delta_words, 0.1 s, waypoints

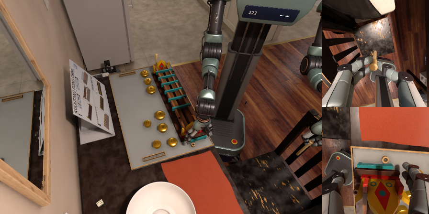R 199 971 602, -1 100 0, -90 0 -43, 123, tips 0 -70 145, 12 69 146, -12 70 147. L 656 833 480, 0 100 0, -100 0 4, 6, tips 0 11 145, 12 -13 146, -12 -12 146. Base. Camera 1800, 0 77 63, 100 0 0

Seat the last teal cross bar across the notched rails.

R down 17 away 1 tipaway 0 open 1t500500500i500500500m500500500 L left 1 tipaway 0 close 6t500486494i500511496m500512495 B500500500
